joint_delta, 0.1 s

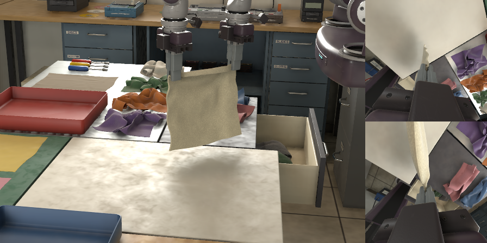R joints -21 35 -5 129 4 19 -27, 377 -64 1039, 2 3 -100, 71 -71 -1, 5. L joints -13 51 -1 85 1 46 57, 532 75 1040, 0 -1 -100, 69 -72 0, 6. Torso joints 829. Base. Camera 339 1555 1456, 11 -93 -34, -99 -12 2

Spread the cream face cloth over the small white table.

R515505493478489525439499 L506486502512500498556500 B500500500
